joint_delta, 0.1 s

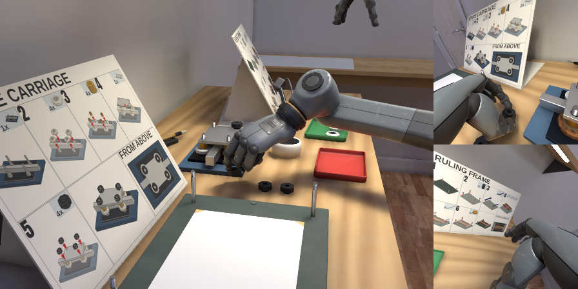R joints 38 53 -33 133 40 -98 62, 529 -145 293, 0 0 -100, 100 0 0, 96, tips 17 -13 122, 29 106 123, 6 107 125, -18 107 121. L joints -18 19 1 108 -26 -67 101, 453 480 40, 43 6 -90, -10 -99 -12, 7, tips 17 -30 123, 25 -63 124, 6 -45 64, -13 -42 57. Torso joints 703. Camera -94 1139 395, 64 -69 -34, -74 -68 0

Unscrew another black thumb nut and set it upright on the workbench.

R499500500500500501500500 L510532446515479417408493t501495499i499506499m500500501r500500501
